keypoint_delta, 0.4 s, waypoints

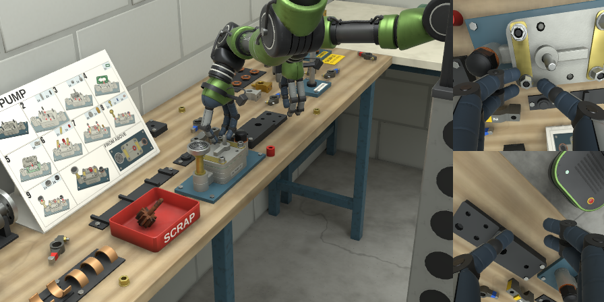R 149 687 1548, 0 100 0, 29 0 -96, 36, tips 0 -27 145, 12 26 147, -12 26 147. L -39 696 1405, 0 100 0, -69 0 -72, 20, tips 0 19 145, 12 -18 146, -12 -18 147. Base. Camera 1578, -2 47 88, 100 3 0

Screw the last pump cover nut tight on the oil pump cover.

R500500500501500495499500504t500500500i500501500m500500500 L500500500514500514486500485t500489500i500511499m500512499 B500500500
